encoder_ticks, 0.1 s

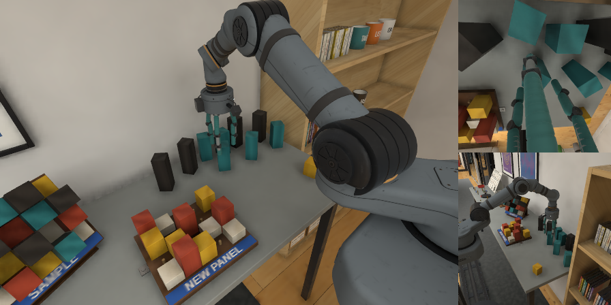R joints -30 40 55 66 -20 70 -72, 663 -7 101, 0 -1 -100, 67 -74 0, 72. Torso joints 832. Base. Camera 89 398 557, 65 -49 -57, -63 -77 -5
1706,2506,2675,2794,1825,2841,1233,72,832,0,0,2048

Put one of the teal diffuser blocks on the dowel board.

1707,2505,2674,2792,1824,2843,1233,32,832,0,0,2048
